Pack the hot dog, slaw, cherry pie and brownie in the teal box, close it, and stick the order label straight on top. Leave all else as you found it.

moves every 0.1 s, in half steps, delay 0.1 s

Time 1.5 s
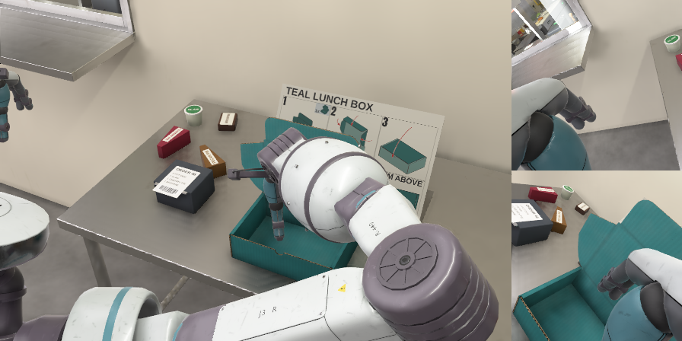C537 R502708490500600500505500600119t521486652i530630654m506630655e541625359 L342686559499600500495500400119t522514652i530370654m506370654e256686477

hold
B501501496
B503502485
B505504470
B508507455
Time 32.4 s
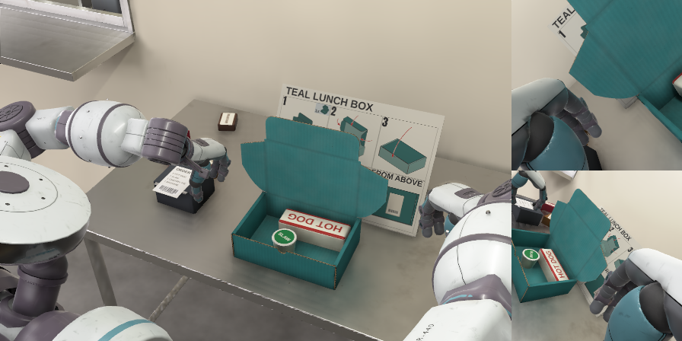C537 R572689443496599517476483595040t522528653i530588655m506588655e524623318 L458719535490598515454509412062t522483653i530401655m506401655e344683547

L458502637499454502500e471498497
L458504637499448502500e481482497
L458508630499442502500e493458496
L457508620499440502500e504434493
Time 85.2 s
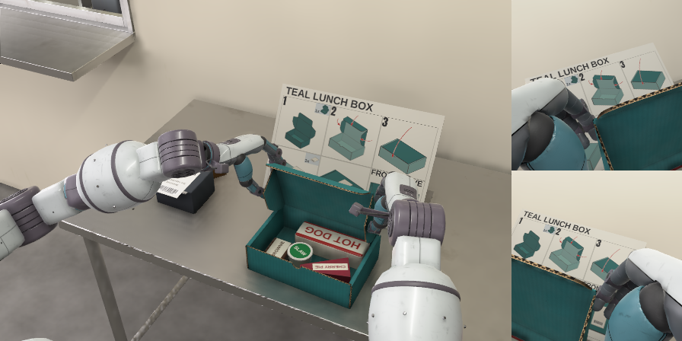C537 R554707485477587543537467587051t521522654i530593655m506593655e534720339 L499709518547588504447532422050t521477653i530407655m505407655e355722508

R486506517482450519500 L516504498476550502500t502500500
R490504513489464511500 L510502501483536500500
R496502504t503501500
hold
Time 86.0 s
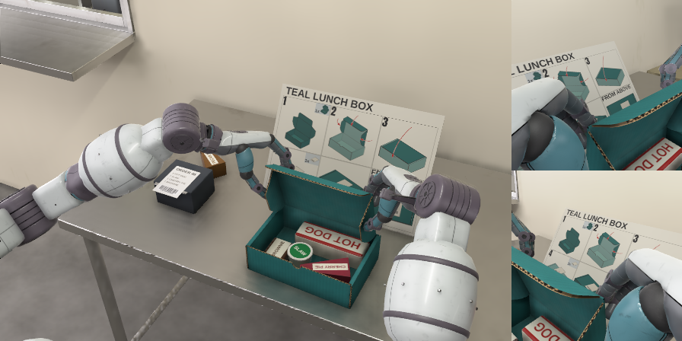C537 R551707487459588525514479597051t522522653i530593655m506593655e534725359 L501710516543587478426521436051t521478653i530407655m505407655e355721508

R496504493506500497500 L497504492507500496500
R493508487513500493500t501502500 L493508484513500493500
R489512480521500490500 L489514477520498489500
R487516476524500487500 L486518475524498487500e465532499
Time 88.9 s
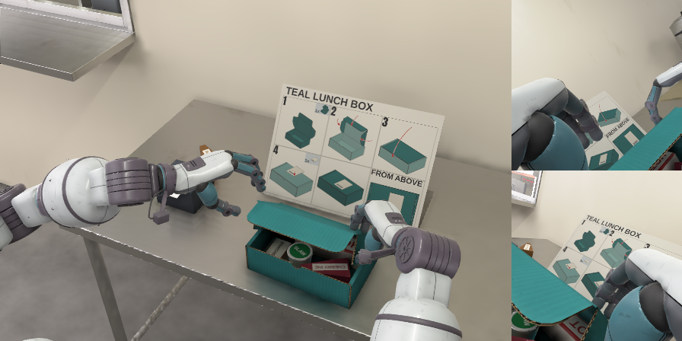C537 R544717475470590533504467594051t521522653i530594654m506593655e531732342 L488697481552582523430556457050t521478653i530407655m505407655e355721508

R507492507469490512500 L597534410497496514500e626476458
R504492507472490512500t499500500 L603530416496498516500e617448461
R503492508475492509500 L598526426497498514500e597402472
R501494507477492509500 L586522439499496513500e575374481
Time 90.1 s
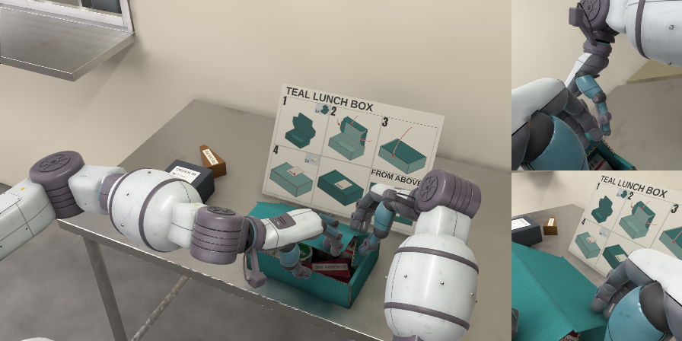C537 R546714476456590498496500600050t522523653i530593655m506593655e534723362 L521708453536591522423542452050t521478653i530407655m505407655e388690496

hold
L500504503503500497500e492492506
L501512504504502493500e486484509
R499504499m499499500 L500526503507502490500e485478510
R497506497 L500542503507500487500e486484509
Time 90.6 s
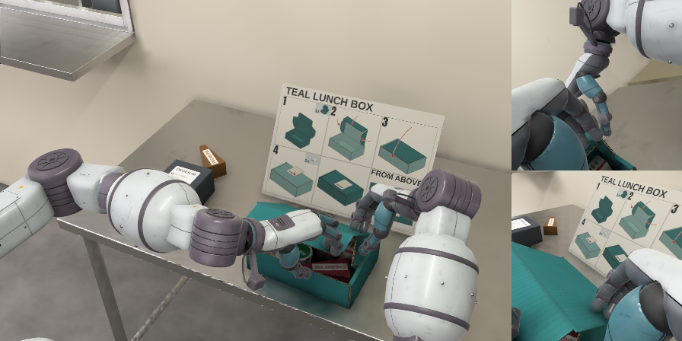C537 R546714476456590498496500600049t522523653i530593655m506593654e534723362 L521709454538589524424545453050t521478653i530407655m505407655e387689497

R497508497 L503556506510500484500e490512507
R497506497m500500501 L507560513511500480500m501499500e486540509
R497510497 L511564520513500479500e487564507
Rm500501500 L514556525514500477500e489582503
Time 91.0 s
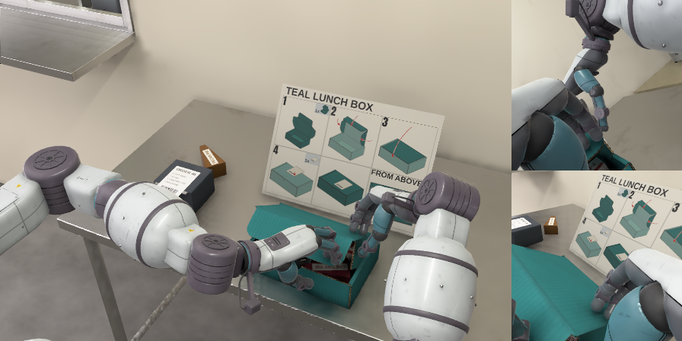C537 R545715475456590498496500600049t522523653i530593655m505592654e534724361 L522718455548583530429556457049t521478653i530407655m506408654e384690499

R499506499m500501500 L516546527514500477500e490596499
R500506500 L514532525513500479500m499496501e487580499
L511518523510500484500m499495502e489558497
R499502499 L509508517506500489500m499494502e493542496
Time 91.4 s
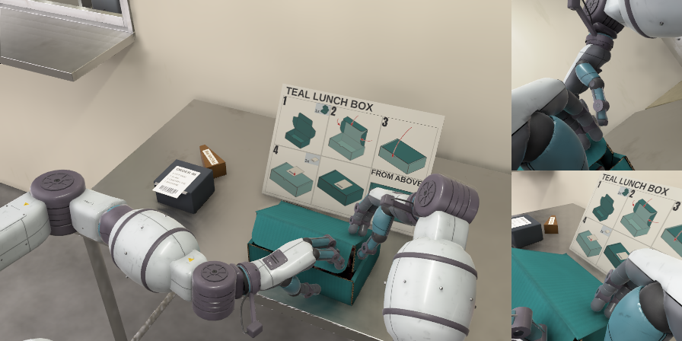C537 R545716475457590499496500600051t522523653i530593655m505595655e534724360 L525727459560571537439571464048t521478653i530407655m507410653e382706499

R499502499m501497500 L506504511m499493502e494528497
hold
Lm499494502
Rm500496499
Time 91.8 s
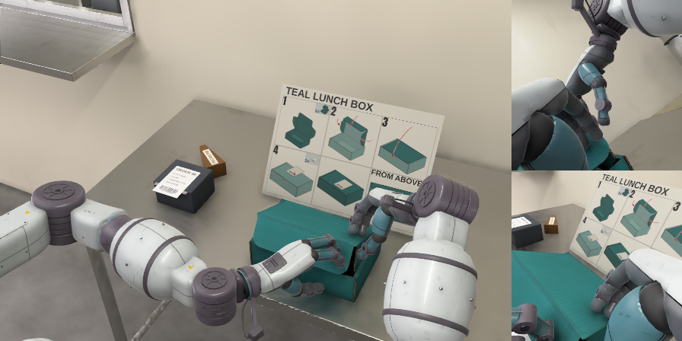C537 R545716474457590499496499600051t522523653i530593655m506595655e534724360 L526727461564567538443575466050t521478653i530407655m506408654e381712499

R501502504 Lm499494502
R510498518499498501500
R523496539499496499500m500497500 Lm500495501
R537508565499492499500m500499500 L503502506
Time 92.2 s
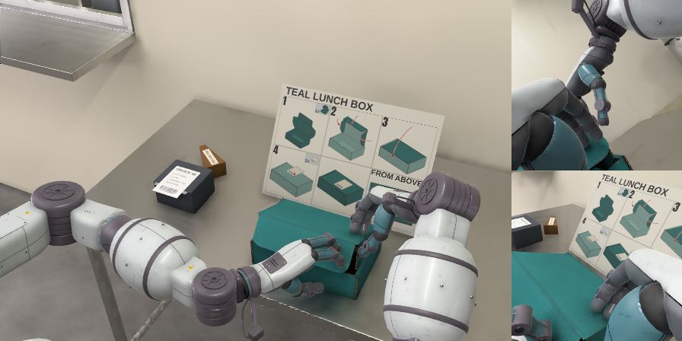C537 R546715477456590498495500600049t522523653i530593655m506592654e534724362 L526727461564566539443575466052t521478653i530407655m505403656e381712499

R547524583500486497500m500501500 Lm500501500
R555536596501484496500m500502500 Lm500502500
R556542597500484494500 Lm500503500
R543556576500488494500 Lm500504500
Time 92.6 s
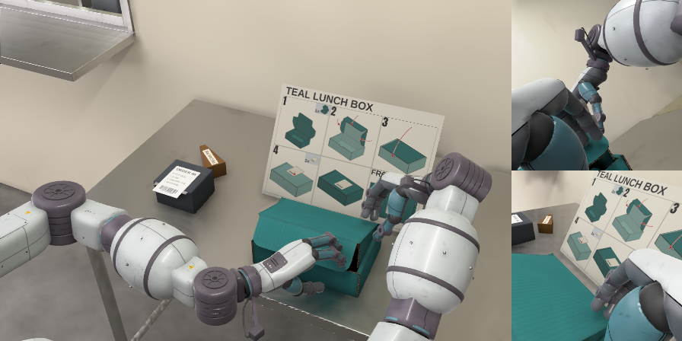C537 R557720493458590494486500599049t521523653i530593655m506592654e532722384 L526727461564567539443575466053t521478653i530407655m506402655e381712499

R526566548500492494500 Lm500504499
R513570518 Lm499504499
R503560500 Lm499504499
R494542486
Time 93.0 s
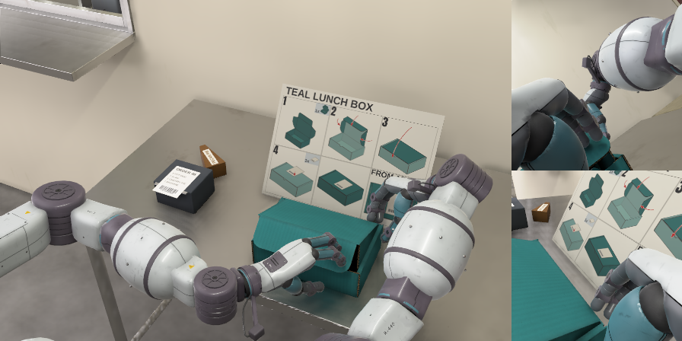C537 R562735502460591492481500598050t521523653i530594655m506593654e528722398 L526727461564567538443575466051t521478653i530407655m506406654e381712499

R489522477501500499500e508522460 Lm500503500
R491510480
Ri501495500
R497506497i501493500 Lm500497501
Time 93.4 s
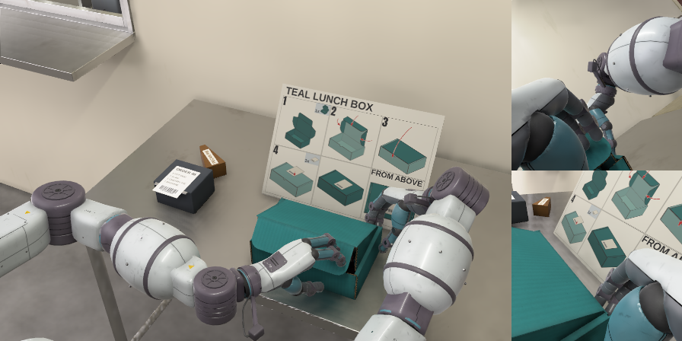C537 R560737499460592493482499598052t521523653i529598655m506593654e529724392 L526727461564567539443575466048t521478653i530407655m506411653e381712499

Ri501492500 Lm500496501
Ri501491500
L503504503501500499500m500495502
Ri501490499 L504506507504500496500m500494502
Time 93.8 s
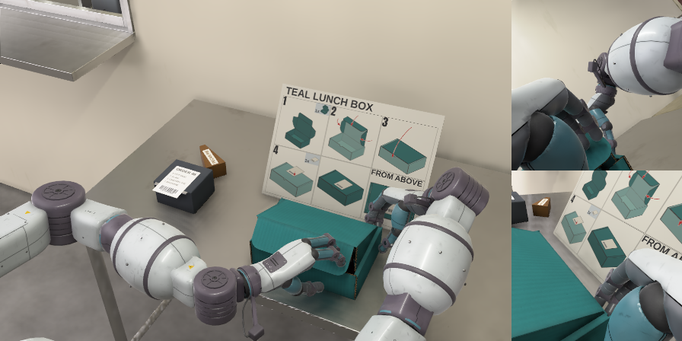C537 R560737499460591493482499598052t521523653i529597655m506593654e529724392 L526727461564567539443575466048t521478653i530407655m506410653e381712499

Ri501490499 L507508513504500493500m500494502
Ri501489499 L510508515504498493500m500493502e496532496
L510502518504498493500m499493502e496540493
Ri501489499 L510496518503500491500m499492502e493540493
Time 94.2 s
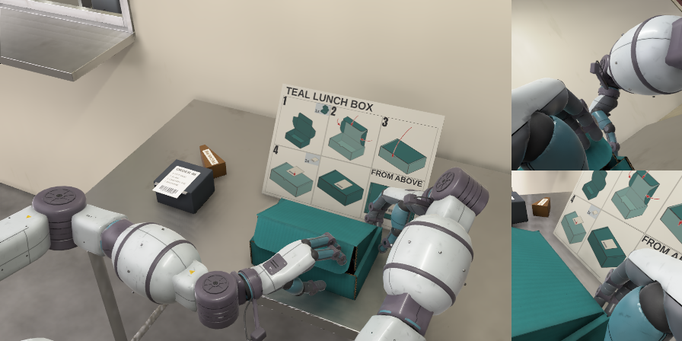C537 R560737499460592493482499598051t521523653i530596655m506593654e529724392 L527728463567562541447578468049t521478653i530407655m506409654e380715498

L510492518503500491500e493528496
Ri501488498 L510492518503500494500
L510496518503500494500m499494502
Ri501488498 L510502515501500496500
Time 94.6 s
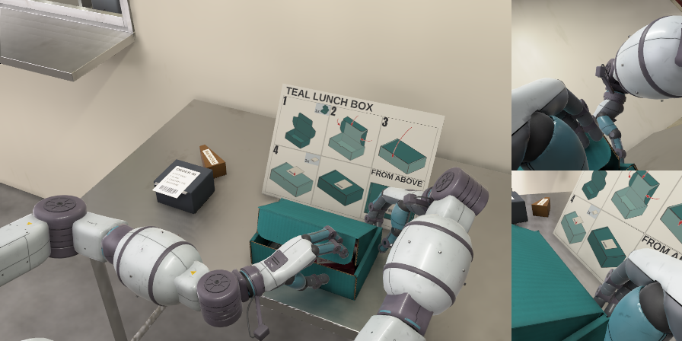C537 R560737499460592493482499598050t521523653i530594655m506593654e529725392 L528726466570558543451582470050t521478653i530407655m506406654e379721497

L507508513501500496500m499495502
L506510508501500496500
L504512507m500496502
L506510506500500500500m500498502
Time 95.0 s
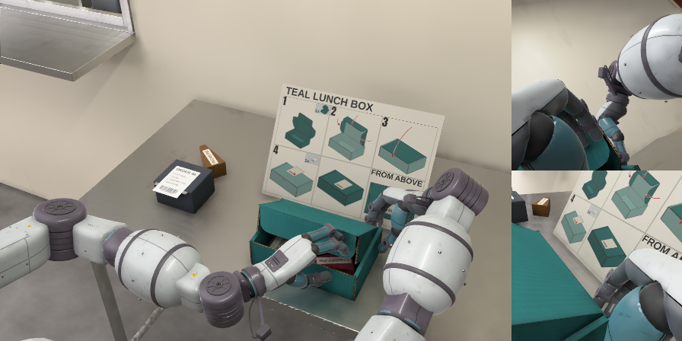C537 R560737499460592493482500598050t521523653i530593654m506593654e529725392 L529727467572554544454584472052t521478653i530407655m505404655e379723497

hold
Lm500500501
Ri500490499
L501508501m499500500
L499516499
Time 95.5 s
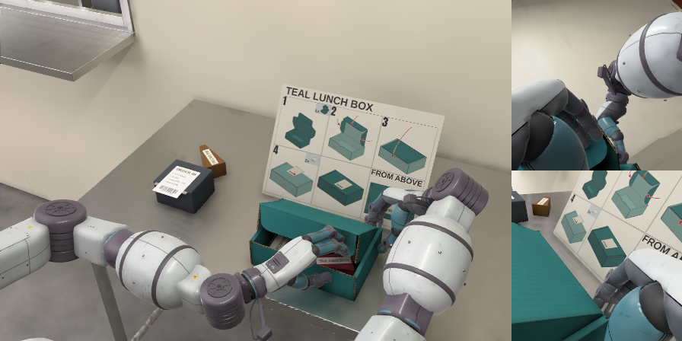C537 R560737499460592493482500598049t521523653i530592654m506593654e529725392 L529727467572554544454584473051t521478653i530407655m506405656e379724497

L497526494499500499500m499500500e499514496
L497532492m499500500e497530492
Ri500494499 L497536492501500499500e493556482
L496536490m500500499e491562480
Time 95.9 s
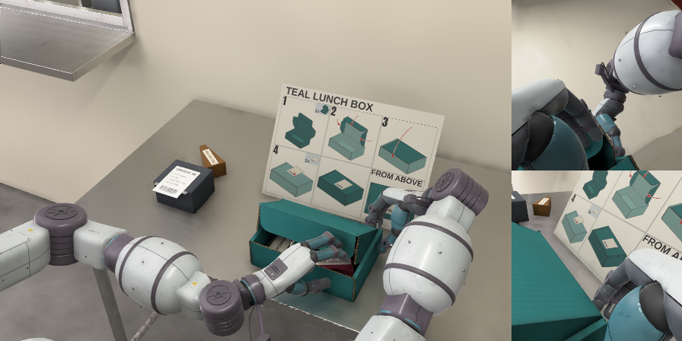C537 R560737499460591493481500598048t521523653i530589654m506593654e529725392 L528732466572553544455585473051t521478653i530407655m505406655e378730495

Ri500497500 L497532492500500497500m500500499e493544485
Ri500498500 L497526492500500497500
R501490501i500499500 L499518496m501500500
R506472508500498500500i500499500 L499510499
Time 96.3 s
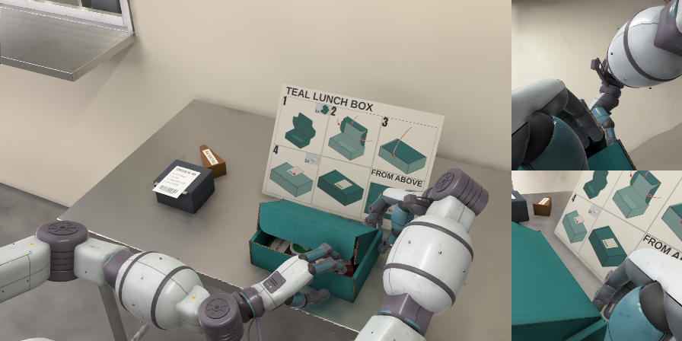C537 R560737499460591493481500598047t521523653i530589654m506593654e529725392 L528738464573552545456586473050t521478653i530407655m505406654e377736493

R501446504i499500500
R489422489500500500500i500503500 Lm500500501
R469420455499506501500i500504500 Lm499500501
R450436420499512504500i500504500e526516397 L501500499
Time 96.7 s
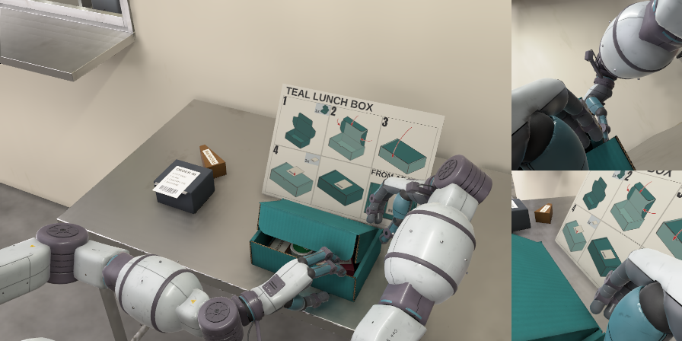C537 R560728499460591492481500598048t521523653i530589654m506593654e529720394 L527739464573552545456586473050t521478653i530407655m506406654e376737493

R444460400499514504500 Lm499501500
R445474404500514506500
R453494423499510507500
R464512445m500496500 Lm500497500
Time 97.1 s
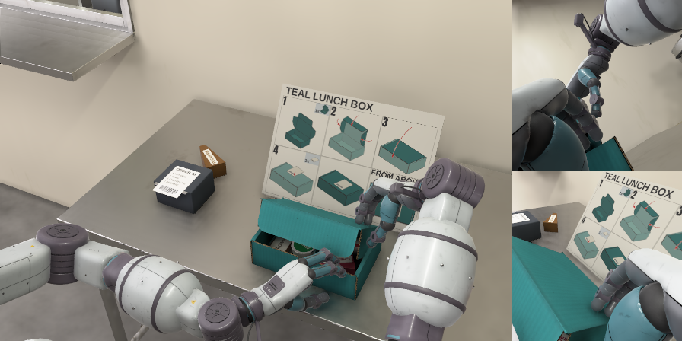C537 R548716480459591497491499600052t521523653i529594654m506596654e534724366 L527739463573551545456586473048t521478653i530407655m505411654e377738493

R477520466m500496500 Lm500495501
R489520483i501498500m500495500 Lm500492501
R496512493497500503500m501493500 Lt499498500m500492501
Lt499497500m500493501
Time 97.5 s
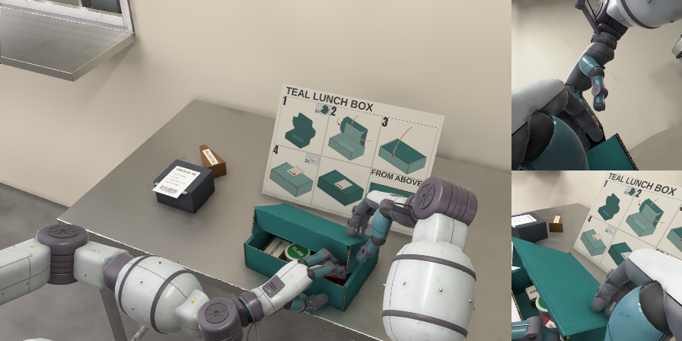C537 R544718474458591498492499600052t521523653i530593654m505598655e534725360 L527739463573552545456586473050t522479653i530407655m506410654e377738493

Rm501491499 Lm500493501
Rm501490499
R496510499m501489498 L499496501t499496500
R496512499m501489498 L493492499
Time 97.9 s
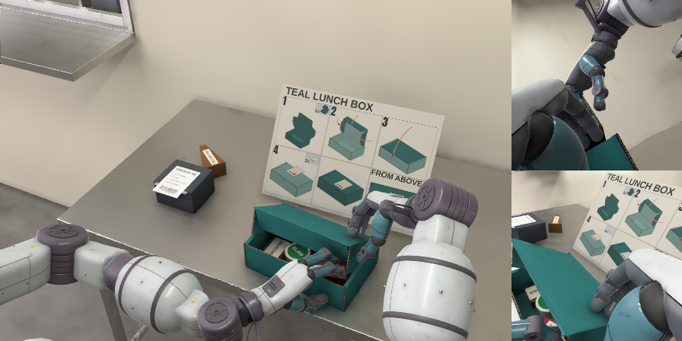C537 R544718474457590498493498600052t521523653i530593654m505598655e534725359 L527739463573552545456585473052t522479654i530407655m506407655e377738493

R496514499m501489498 L489490494
R496516499 L487490490
R494520497 L489492489t500501500
R494522497 L490494490m499497501e497494503
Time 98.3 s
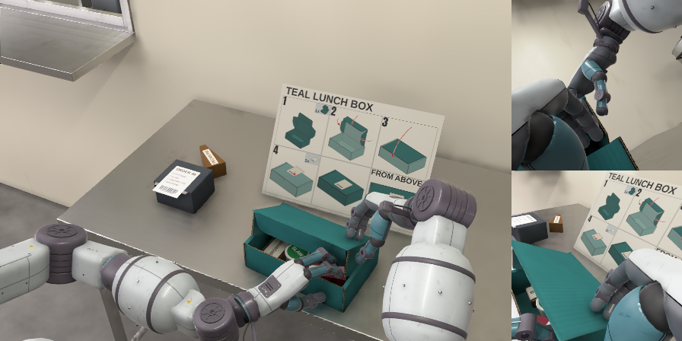C537 R543719474457590498493498600049t521523653i530593654m507591654e534726359 L525738462573552545456586473049t521476654i530407655m506406655e376738493

R494522497m500495500 L491496492
R496522496m499496500 L494500492m499497500
R496524496m499497501 L496506493
R496524496m499498501 L496506493
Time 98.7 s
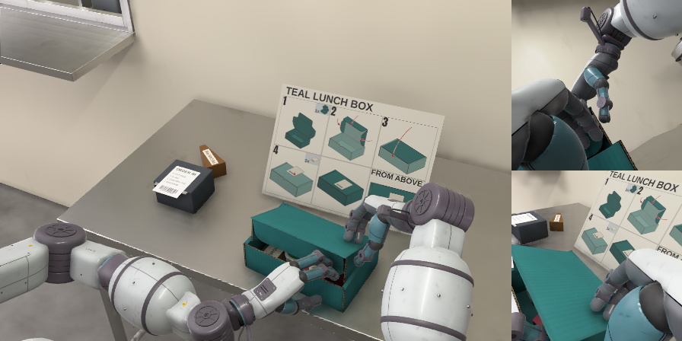C537 R543721474457590499493498600048t521523653i530593654m506590653e534726357 L523737459573551545456586473049t521477654i530407655m506408654e375738493

R499522496 L497506497
Rm499499501
Rm499500501
Rm499500501
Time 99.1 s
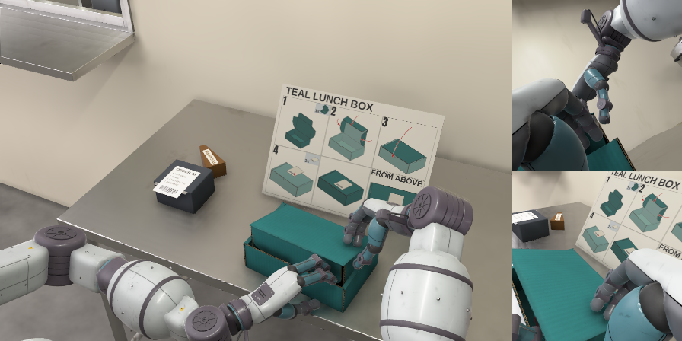C537 R542722473457590498492498600048t521523653i530593654m506590654e534727356 L522738458573551545456586473048t521477654i530407655m506408654e375739493

Rm500501502 Lm499494502
R500516500m500501502 L500498500
Rm500502502 L496496493m500493502
R497518500 L489494486497500503500e501492504
R499520499m499503502 L480488480496500507500
R499522499m499504502 L472480480493500513500
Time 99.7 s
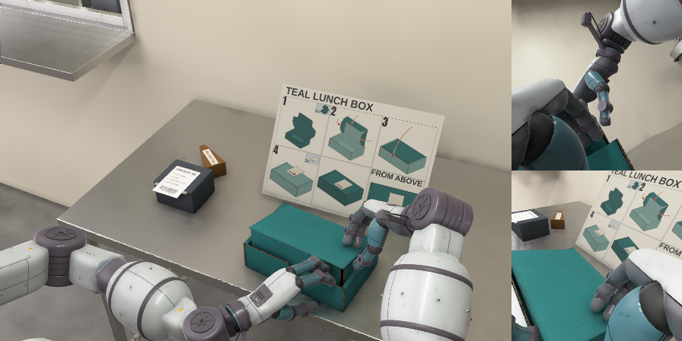C537 R542723473457590498492499600048t521523653i530593654m506590654e534727356 L521737456573552544456585473050t521477654i530407655m506405655e375739493

R497522500m499505501 L462472479489500517500m500502499
R499522501 L450466485487500521500m500505499e490468518
R500524500m500506501 L442462491485500524500e486458526
R500524500 L442464502485500524500e480458526
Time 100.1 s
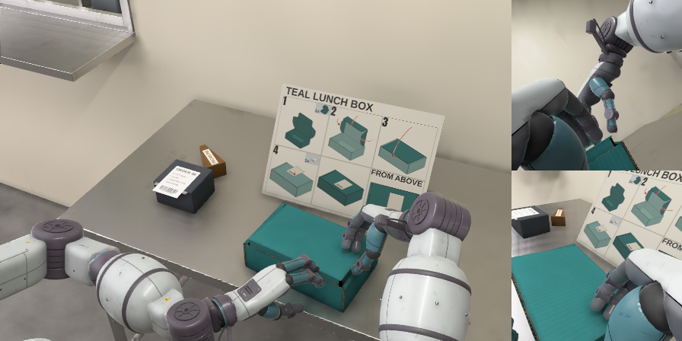C537 R542726473457590498492499600049t521523653i530593654m505591654e533728355 L513733452567563541447578467051t521477654i530407655m506404655e374735495

R500520500m500505501 L446468509487500521500e478464526
R501514501 L462476510493500516500
R500514503m500505501 L482488507
R500514503 L497498503497500503500
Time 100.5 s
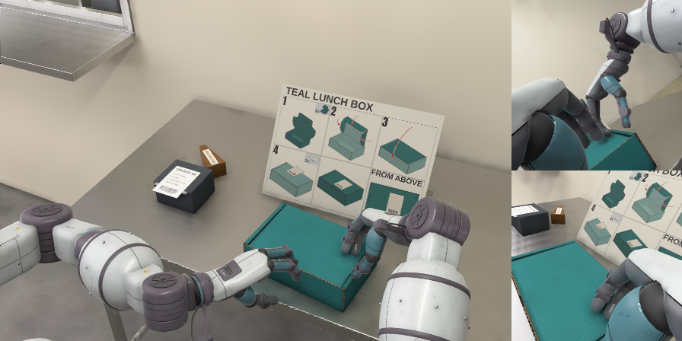C537 R542728473457590498492499600049t521523653i530593654m506592654e533729354 L501726453556575535436566461050t521477654i530407655m506406655e369727501

hold
Rm499506502
hold
Rm499506503
R501510501 L494502509501498499500t500496500i500504500m500504500
R501502501m499507503 L480500523503496497500t500495500i500506500m500506500
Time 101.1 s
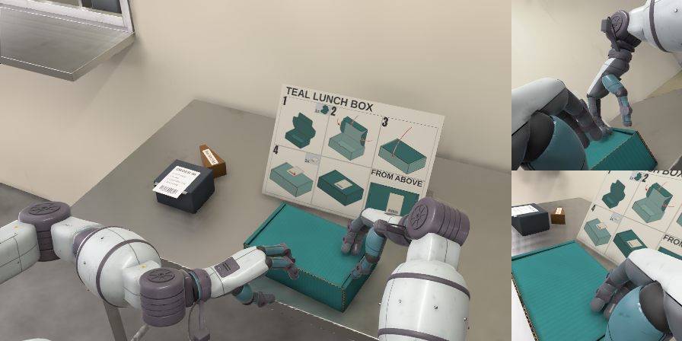C537 R542728473457590498492499600049t521523653i530593654m506592654e533729354 L501726453556575534436566461050t521477654i530407655m506406655e369727501

R500492503 L461500540504492496500t500495500i500506500m500506500e456504516
R500480503 L444500557506488491500t500495500i500506500m500506500e437504522
R500468500m500501500 L430498568507486490500t500495500m500505500e420508525
R499458496500500497500m500496499 L417498581508484489500t500498499m500501499e405512525
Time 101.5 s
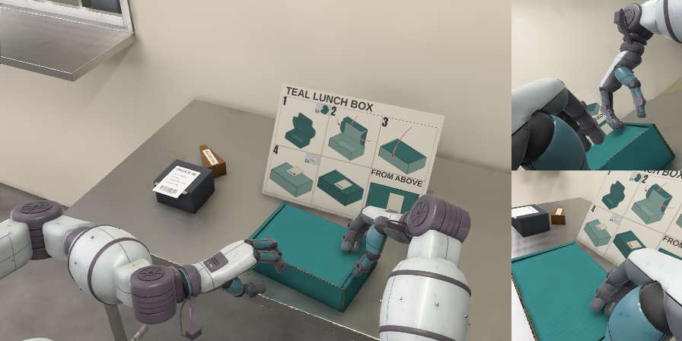C537 R542726473457590497492500600052t521523653i530593654m505599656e533728355 L494726461557572539440569459037t521471654i530414655m506413655e361728504

R500456486501504493500m501495498 L412496587510482487500t501494499i500505499m500503499e398510523
R501454473501508487500 L409498590511480489500t500499500i500501500m500501500e394508519
R503460460501510482500 L409498590511480489500t500496499i500502499m500502500e394506514
R504468450503514477500m500499500 L409498590511480489500t500501500i500498500m500500501e393506509
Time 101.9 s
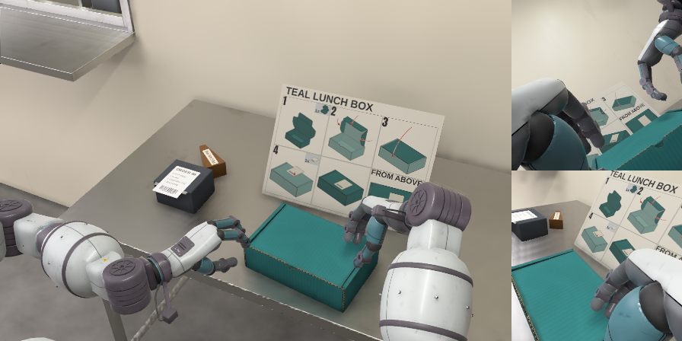C537 R542717470461592499495499600050t521523653i530593654m506594655e534724353 L476725479558564550452576457028t522466653i530419654m506417654e340730509

R505474446503516477500 L412498590511480489500e395504504
R505476446503514477500e501422394 L414496590513480490500m500499500e400500499
R504480450501512479500 L420498584511482491500e405500497
R501484462500510480500e494436427 L427500574510484493500e417500494
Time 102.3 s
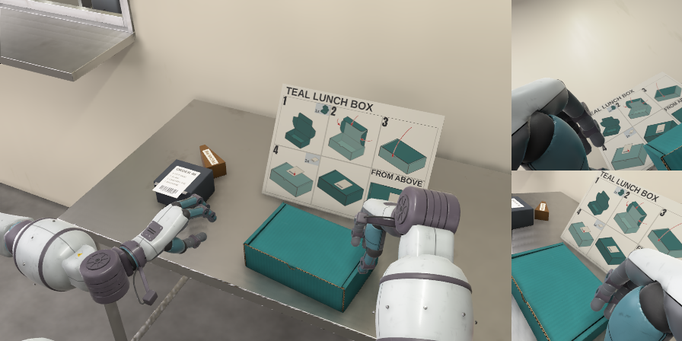C537 R543712460477597503505498600050t521523653i530593654m506593655e535712334 L458723498555555563464583458029t522467653i530417654m506417655e318731510

R500488469501510484500e491486460 L437498567510486493500e429498492
R503490472500508486500e493524482 L436500571511484494500e429496489
R504492467498508487500 L427500580513482493500e421496486
R503488469498508487500 L424498580513482493500e422494485
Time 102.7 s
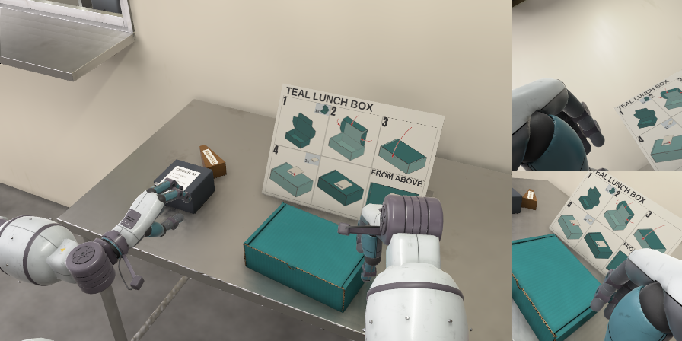C537 R544709452491599505512496599050t521523653i530593654m506593655e533709324 L441723515550547573473588461030t522467653i530417654m506416654e297730508

R501488473498508487500 L430498571513484493500e432496484
R501490479497506489500 L445498558508488494500e449496486
R501494484497504492500 L461500543507490496500e462498490
R501498490499504496500 L476500527e480498495
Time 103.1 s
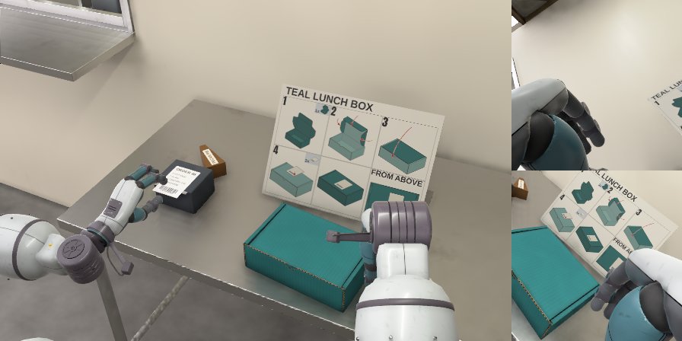C537 R544707447499600505517495598050t521523653i530593654m506593655e532714323 L429722528545539580481592466030t522467653i530417654m506416654e287729505

L489500511
R500500497499500499500
hold
hold
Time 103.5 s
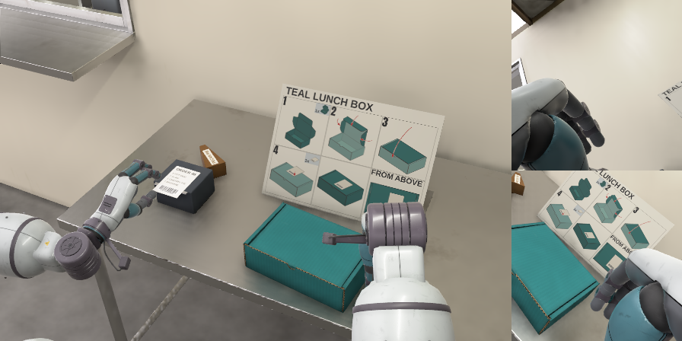C537 R545706446501600505518495598050t521523653i530593654m506593655e532715323 L425722532543538582482593467030t522467653i530417654m506416654e284729504

hold
L504526504507500496500
L506552511515498493500e504538487
L510576524521498490500e513548484
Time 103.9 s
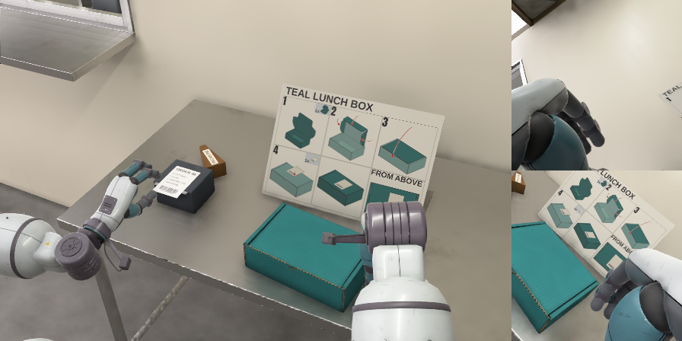C537 R545706446501600505518495598050t521523653i530593654m506593655e532715323 L426723532543536583483593468030t522467653i530417654m506416654e284730504

L516574532523500489500e518544487
L520554537514500491500e520530494
L520522537507500496500e520510503
L512502525
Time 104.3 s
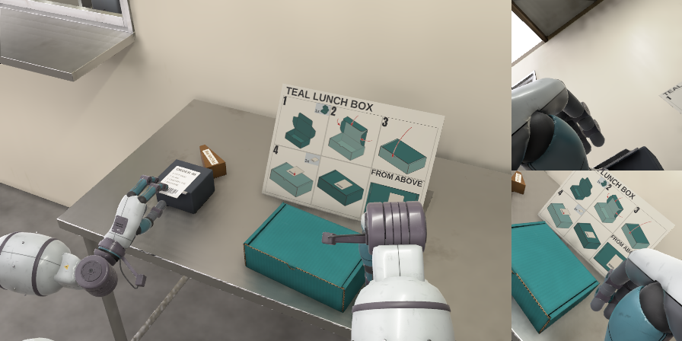C537 R545706446501600504518495598050t521523653i530593654m506593655e532714323 L429737539545521587490598481030t522467653i530417654m506416654e288739502

hold
L500500500
hold
Lt500499500i500501500m500502500
Lt500496500i500504500m500505500
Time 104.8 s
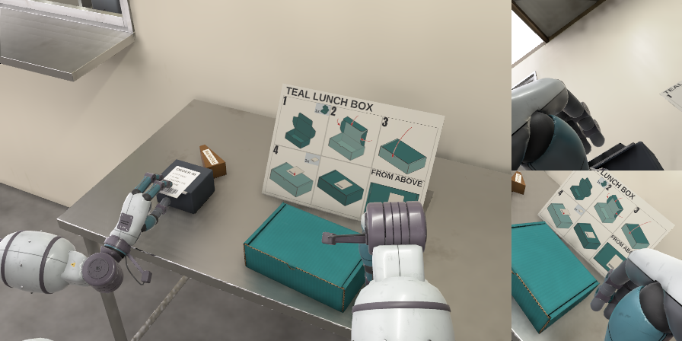C537 R544706446501600504518495598050t521523653i530593654m506593655e532715323 L430737541545520587490598482030t522467653i530417654m506416654e289738502

Lm500505500
Lt500496500i500504500m500505500
Lt500497500i500504500m500505500
Lt499497500i500504500m500505500
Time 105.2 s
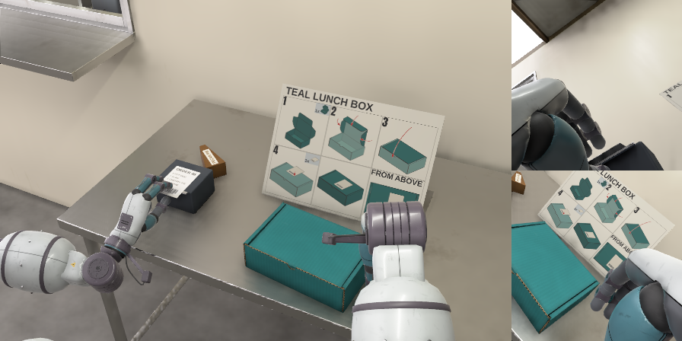C537 R545706446501600504518495598050t521523653i530593654m506593655e532715323 L430737541545520587490598482020t522463653i530422654m506422655e289738502

Lt499497500i500504500m500505500
Lt500497500i500504500m500505500
Lt500497500i500504500m500505500
Lt500497500i500504500m500505500
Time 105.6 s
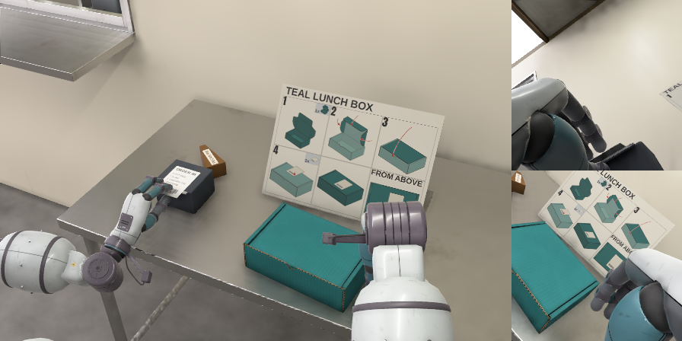C537 R545706446501600504518495598050t521523653i530593654m506593655e532715323 L430737541545520587490598482010t521459653i530427654m506430655e289738502

Lt500497500i500504500m500505500
Lt500496500i500505500m500502500
Lt500496500i500505500m500500499
Lt500496500i500505500
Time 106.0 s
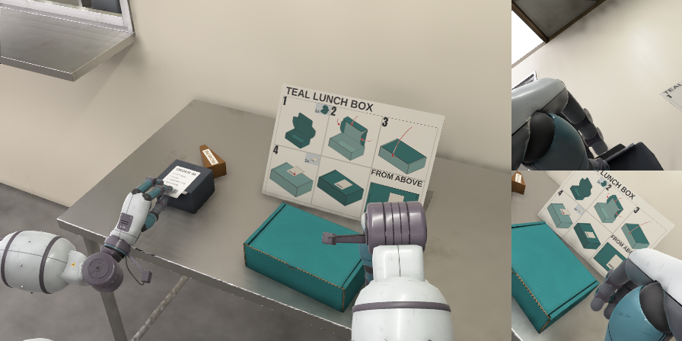C537 R545706446501600504518495598050t521523653i530593654m506593655e532715323 L430736541545520587490598482003t522455653i530432655m506432655e289738502

Lt500496501i501500500
Lt500496500i500500499
Lt500500499i500503499
Lt500497498i499506498m500501499
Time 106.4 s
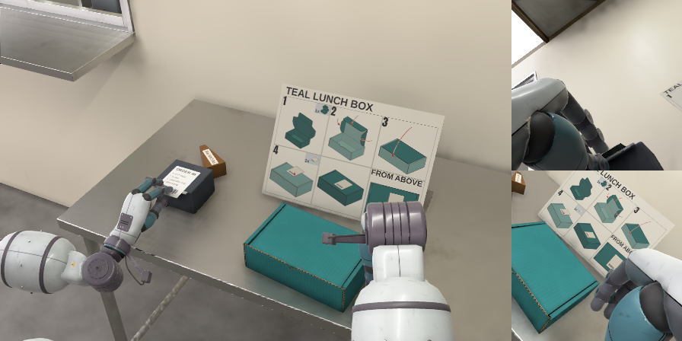C537 R544706446501600504518495598050t521523653i530593654m506593655e532715323 L430737541545520587490598482000t522451654i530432655m506432654e289738502

Lt500494498i500509498m500503499
L500498500t501491497i500509497
L496484490504500499500
L491464480508500497500
L491438469513500493500e496488504
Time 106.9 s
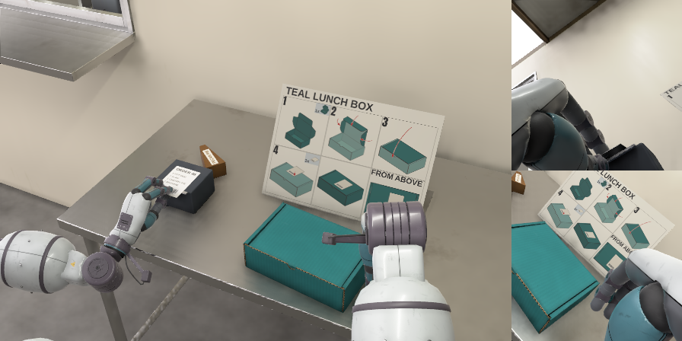C537 R545706446501600504518495598050t521523653i530593654m506593655e532715323 L430735540545519587491598484000t522451653i530435655m506433654e288738502

L503422466517500491500i499506498e510484510
L544434459513502493500e548494517
L586456447506504497500e588510519
L614474438500506500500e618518517
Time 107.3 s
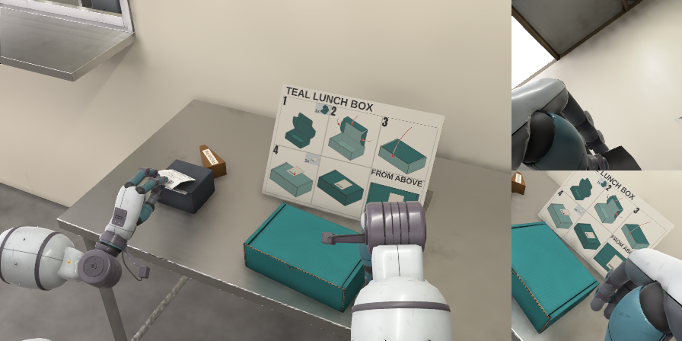C537 R544706446501600505518495598050t521523653i530593654m506593655e532714323 L432722534546509588496600492000t522451652i530436655m506433654e292736504

L620482435497504503500e626520512
L621488431496504501500e630518505
L620490430496506501500e630516496
L618494428497506503500e629516489
